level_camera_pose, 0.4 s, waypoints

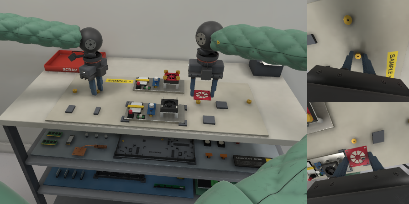R 175 488 750, 0 100 0, 100 0 -9, 59. L -222 546 858, 0 100 0, 48 0 88, 28. Camera 569, 0 58 82, 100 -1 0
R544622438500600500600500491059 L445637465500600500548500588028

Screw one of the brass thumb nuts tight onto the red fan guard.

R522617432500600500600500491047 L445637464
